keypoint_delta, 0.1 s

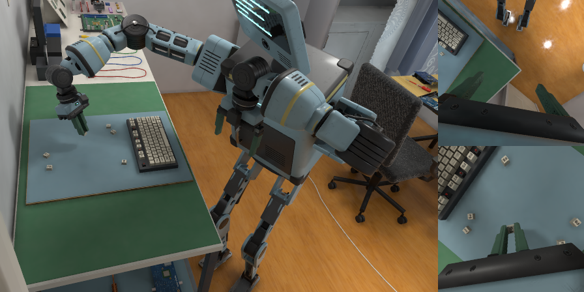R -366 845 1040, 32 94 -11, -33 0 -94, 15. L 139 601 773, 0 100 0, 77 0 -64, 110. Base. Camera 925, 10 63 77, 99 -16 0

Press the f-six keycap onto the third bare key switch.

R531497492492500519516500544 L500500500 B500500500
